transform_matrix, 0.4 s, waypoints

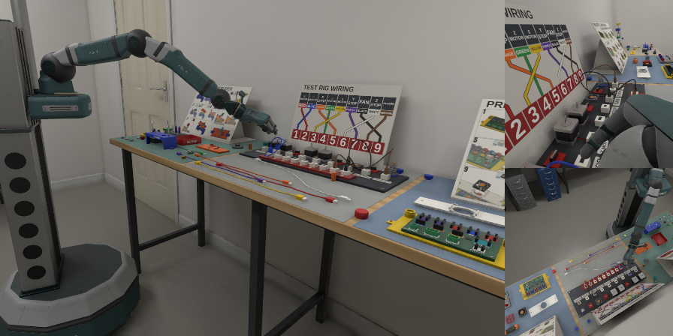R 790 -392 103, 71 16 -69, 30 -95 7, 8, tips 15 30 124, 15 64 125, 6 43 74. Base. Camera 175 -1449 297, 43 86 -27, 90 -44 3
matrix: 0.643 0.295 0.706 0.790 0.256 -0.953 0.165 -0.392 0.722 0.075 -0.688 0.103; gripper: 0.008; thumb: 0.015 0.030 0.124; index: 0.015 0.064 0.125; middle: 0.006 0.043 0.074
base: 0.000 0.000 0.000

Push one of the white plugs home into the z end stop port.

matrix: 0.646 0.289 0.706 0.783 0.251 -0.954 0.161 -0.394 0.720 0.074 -0.690 0.120; gripper: 0.007; thumb: 0.015 0.031 0.125; middle: 0.006 0.044 0.074
